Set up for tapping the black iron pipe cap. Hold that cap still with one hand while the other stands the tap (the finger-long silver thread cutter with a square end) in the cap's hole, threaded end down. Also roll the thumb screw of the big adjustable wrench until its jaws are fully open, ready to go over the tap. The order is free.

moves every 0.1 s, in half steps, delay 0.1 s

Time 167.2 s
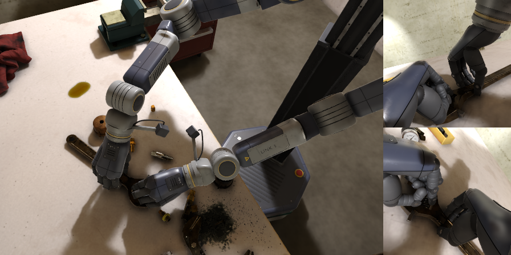C559 R465689321500600500468500405020t516526624i518563626m503559625r488555620l472557609e501636418 L477686314431572505562555556000t521456580i517450625m506456575r490460566l477461559e598647353

Rt503538484i502476490m501493497r500499500 L505500507e515516483
L505486502500500500500e519514471
L503476497499500503500i500501500e521508455
R509504501t502538484i495478491 L505480502501500502500e520504447
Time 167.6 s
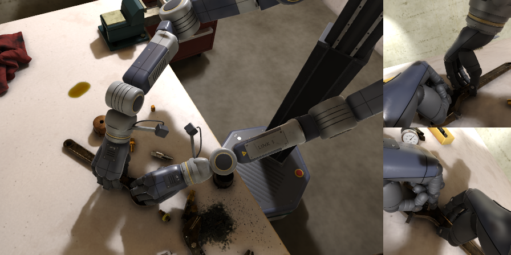C559 R465689320500600500468500405020t517526625i525562626m504559625r488557620l472557609e501636418 L476686315432573506563554556000t521456580i517452625m506456575r490460566l477461559e601650349

L519494505i500499500e529508443
L538500498501502497500i500501500e545518441
Rr501495498 L546506492e547522455
L531522496e525518497
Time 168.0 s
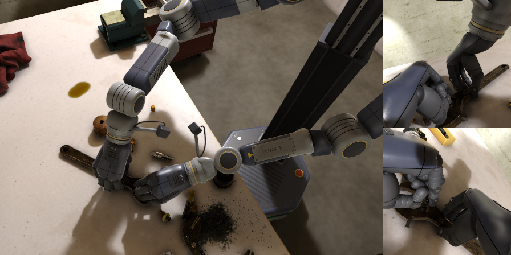C559 R466689320500600500468500405020t516526624i523562626m504560625r488558621l472557609e501636418 L478683315432573505562554556000t521456580i517452625m506456575r490460566l477461559e608652337

L508530499e492510538
L491522506500500500500i500501500e473498550
L484520509e463488552
L478520511i500499500e456478557
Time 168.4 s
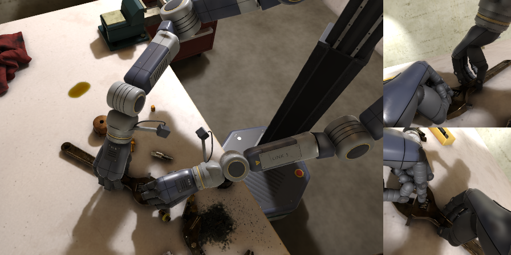C559 R466689321500600500468500405020t516526624i522562626m504560625r488558621l472557609e501636418 L482686313431572506562555556000t521456580i517453624m506456575r490460566l477461559e610655341

L477522513e452470558
Ri498476490r500497499 L478526520
L487516516i499497501
L500510517i499497501
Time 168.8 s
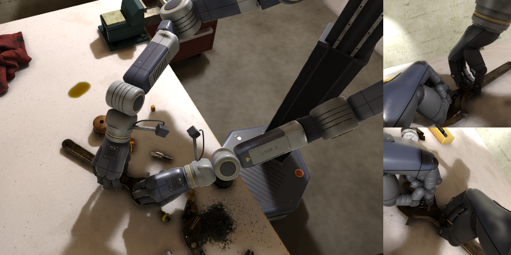C559 R465689321500600500467500405020t516526624i522563626m504560625r488557620l472557609e501635418 L477686313431572505562555556000t521456580i518455623m506456575r490460566l477461559e599648351

L507502508i499497501
L505488502i500499500
L504480500i500501500e521508451
L509482501e523504444
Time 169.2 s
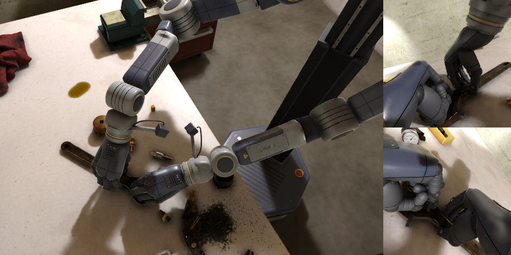C559 R466689321500600500468500405020t516526624i522562626m504560625r488557621l472557609e501636418 L476685315432573506563554556000t521456580i517450625m506456575r490460566l477461559e602650348

L528494500e538512439
L546498490e552520442
L539514495e536518477
L517530500
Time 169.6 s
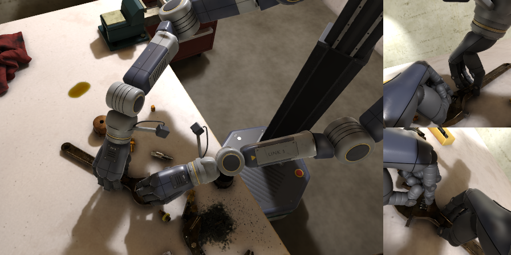C559 R466689320500600500468500405020t516526624i522562626m504560625r488557621l472557609e501636418 L481684314432573506563554556000t521456580i517452625m506456575r490460566l477461559e610653335

L497528503
L490520506i500501500
L485518506
L481518507i500498501
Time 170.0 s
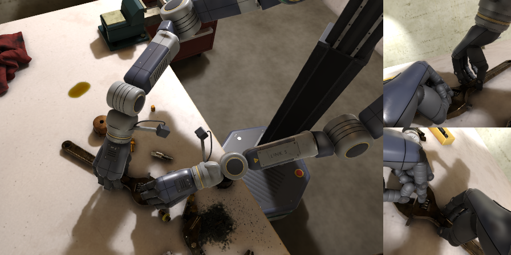C559 R466689321500600500468500405020t516526624i522562626m504560625r488557621l472557609e501636418 L482686313431572506562555556000t521456580i518454624m506456575r490460566l477461559e609654341

R509506494 L482522514i499497501
L485526517i499493503
L487522516i499497501
R509504496 L494518517500502496500
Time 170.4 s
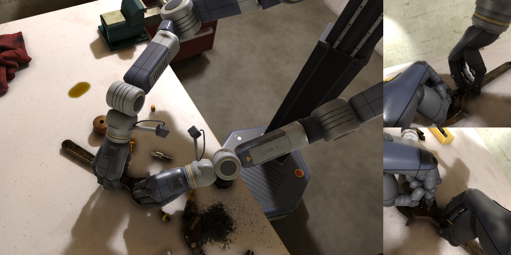C559 R465689321500600500467500405020t516526624i522562626m504560625r488557620l472557609e501635418 L478686314431572506562555556000t521456580i517454624m506456575r490460566l477461559e600649350

L500512517
L507502506i500499500
R510504498 L506488500500500500500i500502500
L502478495e514506464
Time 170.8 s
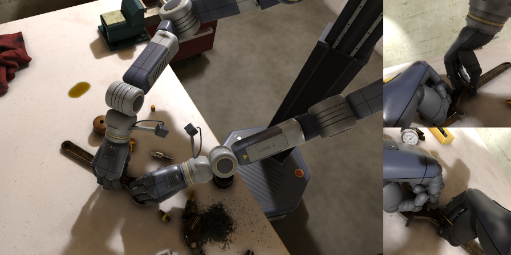C559 R465689321500600500468500405020t516526624i522562626m504560625r488557621l472557609e501636418 L476686316432573506563554556000t521456580i517448626m506456575r490460566l477461559e600649350

Re497498499 L504478500i500502499e517502450
L517492504e527506444
L535500497i500502499e541514442
L546502490i500501500e548520448
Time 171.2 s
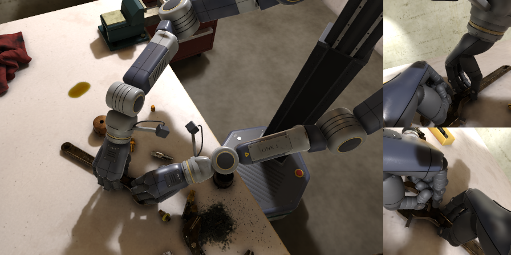C559 R466689320500600500468500405020t516526624i522562626m504560625r488557621l472557609e501635418 L477683315432573506563554556000t521456580i517451624m506456575r490460566l477461559e605651340

L533516495e528518489
R504504500 L513532499e496512534
L495526504e478502548
L490520508500500496500e472494544
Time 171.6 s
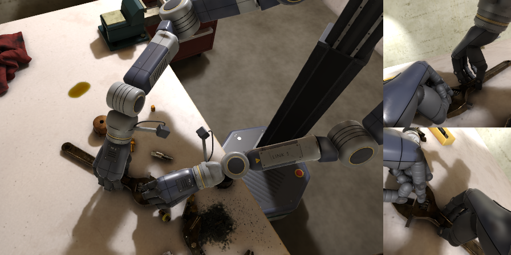C559 R466689320500600500468500405020t516526624i522562626m504560625r488557621l472557609e501635418 L483686313431572506562555556000t521456580i517452624m506456575r490460566l477461559e611655337

L486516508500500496500
L484516509i500497501
L483522516i499495502e459478558
R513504495 L483524517i499494502e456470557
